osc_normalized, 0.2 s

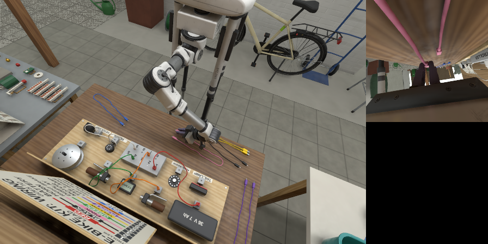R 575 102 841, -11 -80 -59, 99 -13 0, 11. Base. Camera 1041 254 1658, -54 -16 -83, -41 91 9

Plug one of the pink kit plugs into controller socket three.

[0.087, -0.043, 0.260, 0.212, -0.051, -0.166, 1.00, 0.000, 0.000, 0.000]
